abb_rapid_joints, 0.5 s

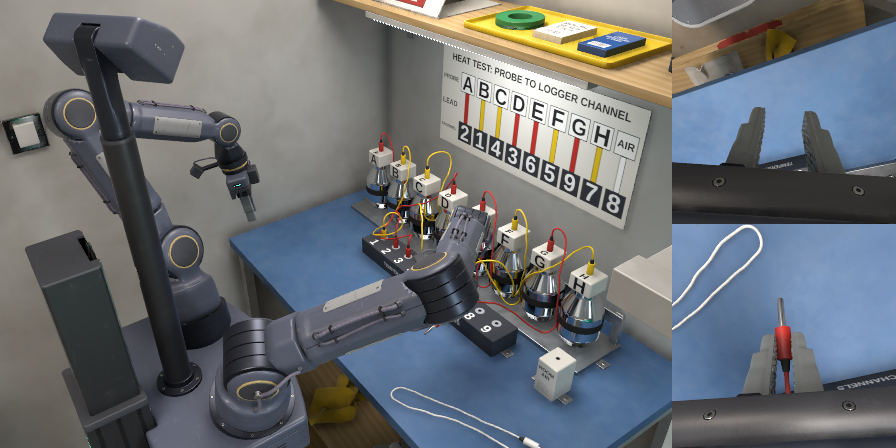R joints 25 53 50 82 -50 86 46, 494 -185 141, -24 4 -97, 17 99 0, 12. L joints 13 -18 7 127 -14 60 -28, 287 271 262, 16 -8 -98, 44 90 0, 32. Torso joints 512. Base. Camera -215 -931 1030, 44 72 -54, 83 -55 -5
T_ROB_R: MoveAbsJ [25.4,53.4,50.1,82.0,-50.3,85.6,46.0], vmax, fine, tool0;
T_ROB_R: g_MoveTo 12.1;
T_ROB_L: MoveAbsJ [13.4,-17.8,7.3,127.5,-14.0,60.0,-27.9], vmax, fine, tool0;
T_ROB_L: g_MoveTo 31.5;
Set_torso [512.4];
Set_base [0.0,0.0,0.0];

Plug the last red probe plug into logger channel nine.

T_ROB_R: MoveAbsJ [25.0,42.7,52.5,86.1,-64.7,68.2,46.4], vmax, fine, tool0;
T_ROB_R: g_MoveTo 0.0;
T_ROB_L: MoveAbsJ [13.4,-17.8,7.3,127.4,-14.0,60.0,-27.9], vmax, fine, tool0;
